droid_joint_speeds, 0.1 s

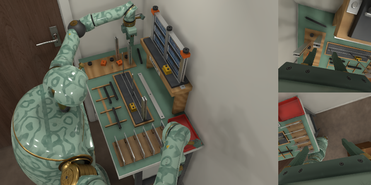R joints 141 54 -112 114 -102 111 -161, 438 -257 267, 1 0 -100, 0 -100 0, 110. L joints 120 67 -98 74 -130 126 -36, 511 516 223, -1 -1 -100, 4 -100 1, 52. Torso joints 261. Base. Camera 176 -625 1259, 20 58 -79, 95 -32 1

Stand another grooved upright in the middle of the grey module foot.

[0.00, 0.00, 0.00, 0.01, 0.00, 0.00, 0.00, 0.00, -0.06, -0.05, -0.03, -0.38, 0.02, -0.10, -0.27, 0.53, 0.000, 0.000, 0.000, 0.00]
